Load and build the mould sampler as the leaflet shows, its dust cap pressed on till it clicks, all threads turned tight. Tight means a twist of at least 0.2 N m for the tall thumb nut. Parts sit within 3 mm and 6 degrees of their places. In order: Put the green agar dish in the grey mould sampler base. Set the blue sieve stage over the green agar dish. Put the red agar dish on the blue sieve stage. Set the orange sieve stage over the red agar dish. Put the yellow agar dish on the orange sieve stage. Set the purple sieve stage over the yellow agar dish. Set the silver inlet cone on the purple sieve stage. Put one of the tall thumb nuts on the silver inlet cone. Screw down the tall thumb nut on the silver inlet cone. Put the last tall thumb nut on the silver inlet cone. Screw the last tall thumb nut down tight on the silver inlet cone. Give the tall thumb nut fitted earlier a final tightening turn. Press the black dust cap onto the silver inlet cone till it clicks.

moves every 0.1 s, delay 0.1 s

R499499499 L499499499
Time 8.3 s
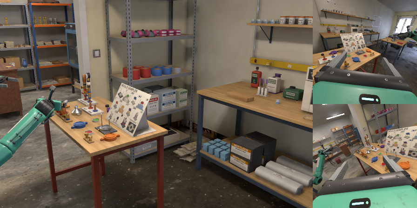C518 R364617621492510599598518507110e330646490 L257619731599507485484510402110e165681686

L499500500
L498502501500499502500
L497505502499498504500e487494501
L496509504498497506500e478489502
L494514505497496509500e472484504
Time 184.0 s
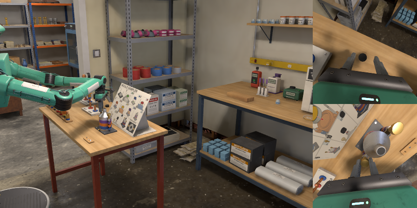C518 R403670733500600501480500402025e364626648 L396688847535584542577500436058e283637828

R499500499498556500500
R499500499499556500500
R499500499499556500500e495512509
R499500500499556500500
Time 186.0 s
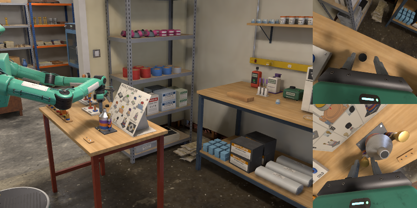C518 R403671733499600500522500403036e365623647 L396688847535584542577500437058e283637828

R499499499501444500500
R499498499501444500500
R499499499501444500500
R499499499501444501500e501498504
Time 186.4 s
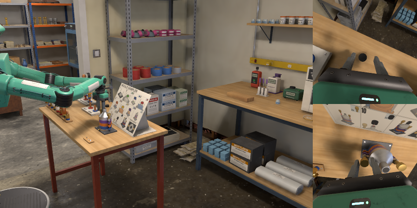C518 R403671733500600500586500450036e366620647 L396688847535584542577500437058e283637828

R499499499501444501500
R499499500501444500500
R499499499501444500500
R499499499500444500500
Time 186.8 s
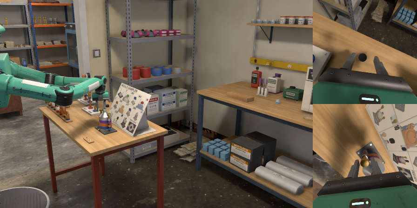C518 R403671733500600500596500529036e367618646 L396688847535584542577500437058e283637828

R499499499501444500500
R499499499501444501500
R499499499501444501500
R499499499501444500500
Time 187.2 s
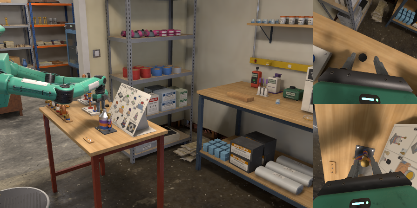C518 R403671733499600500535500594036e367615646 L396688847535584542577500437058e283637828

R499499499501444500500
R499498499500445500500
R499498499500444500500
R499499499501444500500
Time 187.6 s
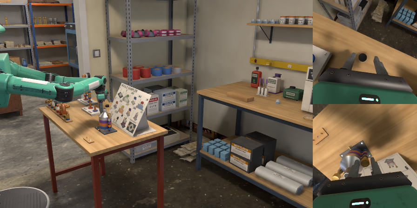C518 R403671733500600500465500594036e368613646 L396688847535584542577500437058e283637828

R499500499501457501500
R499499499500478500500
hold
hold
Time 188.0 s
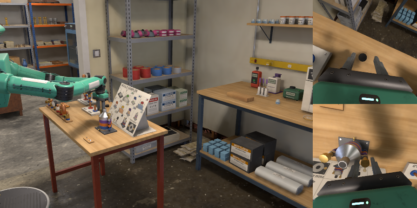C518 R403671733499600500418500558036e368612646 L396688847535584542577500437058e283637828

hold
R499499499500500500465
hold
hold
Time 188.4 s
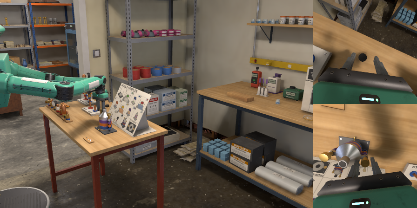C518 R403670733500600500418500557025e368612646 L396688847535584542577500437058e283637828

hold
R500499499500513500500
R500499499500534500500
R500500499499550500500
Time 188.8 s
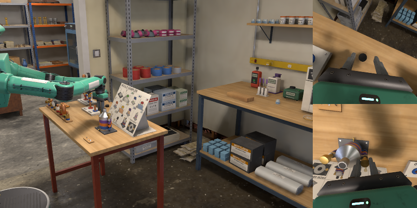C518 R403670733500600500426500567025e368612646 L396688847535584542577500437058e283637828

R500500499499556499500
R500500499499557499500
R500500499499556499500
R500500499499556499500e498509504
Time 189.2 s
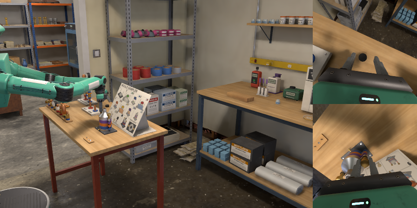C518 R403671733499600500496499600025e367613646 L396688847535584542577500437058e283637828

R500500499498557499500
R500500498498556500500
R500500498498556500500
R500500498498556500500
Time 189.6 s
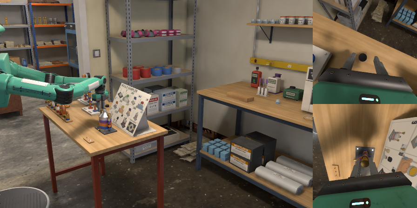C518 R403671733500600501571500571025e367616646 L396688847535584542577500437058e283637828

R500500498499556500500
R500500498499556500500
R500500498499556500500
R499500498498557500500
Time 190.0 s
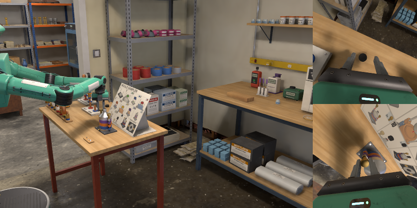C518 R403671733500600501600500497025e366618646 L396688847535584542577500437058e283637828

R499500498498556500500
R499500498499555500500
R499500498499556500500e497511505
R499500498499557500500
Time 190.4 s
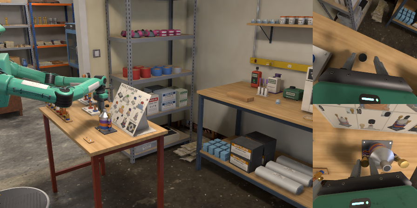C518 R403671733499600500567501425025e366621647 L396688847535584542577500437058e283637828

R499500499499557499500
R499500499498556499500
R499500499498556500500
R499500499499555500500
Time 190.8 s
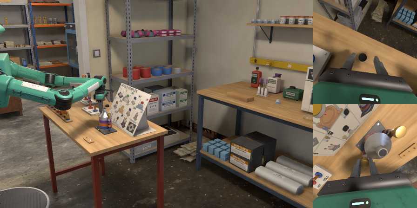C518 R403671733500600501490501400025e365625647 L396688847535584542577500436058e283637828

R499500499499556500500
R499500499498556500500
R499500499498556500500e495511509
R499500499499556500500
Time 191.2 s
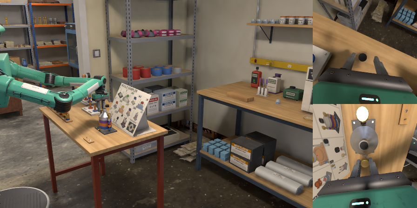C518 R403671733500600500421500439025e364628648 L396688847535584542577500436058e283637828

R499500500499556500500
R499500500499544500511
R499500500500522500500
R499499500500506501500
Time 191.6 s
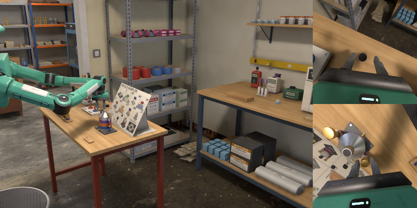C518 R403671733500600500400500503036e362633650 L396688847535584542577500436058e283637828

hold
R499498499500487500500
R499499499500466500500
R499499499501450500500
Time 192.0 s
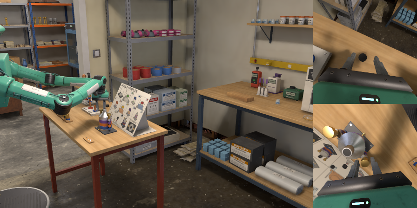C518 R403671733499600500400499492036e362632650 L396688847535584542577500437058e283637828

R499499499501445500500
R499499499501444500500
R499498499501444500500
R499499499501445501500
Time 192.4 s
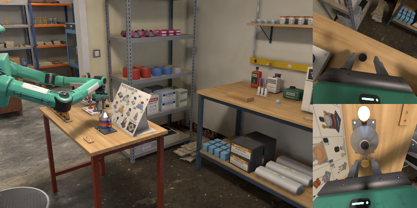C518 R403671733500600500437500423036e363628649 L396688847535584542577500437058e283637828

R499499499501445501500
R499499499501444500500
R499499499501444500500
R499499499501444500500
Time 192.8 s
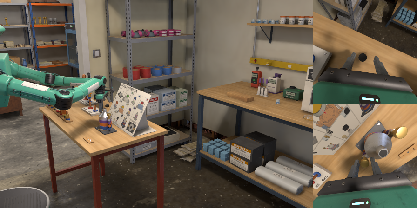C518 R403671733499600500523500403036e365623647 L396688847535584542577500437058e283637828

R499499499501444500500
R499499499501444500500
R499498499501444500500
R499499499501444500500
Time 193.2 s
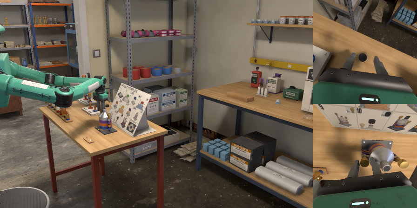C518 R403671733500600500581500441036e366621647 L396688847535584542577500437058e283637828

R499499499500444501500
R500499499500444501500e500498504
R499499500501444500500
R498500500501444500500
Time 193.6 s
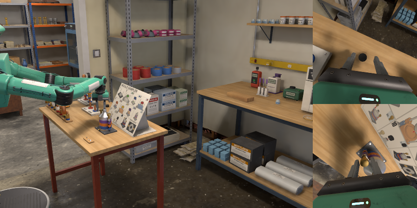C518 R403671733499600500598501520036e366618647 L396688847535584542577500437058e283637828

R499499499501444500500
R499499499501445501500
R499499499501444501500
R499498499501444500500
